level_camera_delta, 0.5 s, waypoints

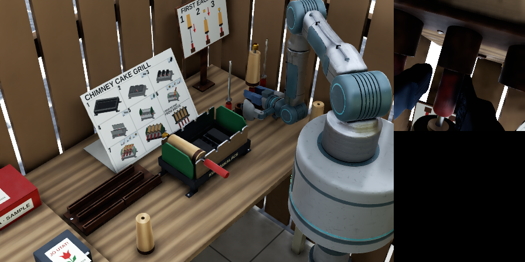R 199 1254 1701, -60 23 77, -79 0 -61, 36. Base. Camera 1325, 0 65 76, 100 0 0

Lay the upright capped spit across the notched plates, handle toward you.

R500500500500500500464 B500500500
